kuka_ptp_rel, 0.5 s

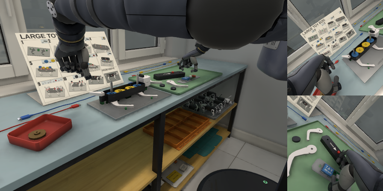R joints 67 90 -91 140 33 -70 89, 387 -361 774, 0 0 -100, 91 -42 0, 28, tips 16 18 107, 16 77 108, 6 44 74, -10 40 66, -21 39 59. L joints 85 46 -83 72 104 -59 -15, 653 228 870, -10 -13 -99, -78 63 0, 12, tips 18 -28 107, 18 -66 108, 7 -43 74, -10 -40 66, -21 -39 60. Torso joints 564. Base. Camera 337 670 1024, 27 -89 -37, -96 -29 2

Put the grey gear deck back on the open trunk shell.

R: PTP_REL {A1 -0.74, A2 1.43, A3 -0.49, A4 -0.08, A5 -0.99, A6 1.06, A7 0.98}
R: GRIP(27.9)
L: PTP_REL {A1 0.09, A2 -0.20, A3 0.31, A4 0.05, A5 0.39, A6 -0.71, A7 -1.24}
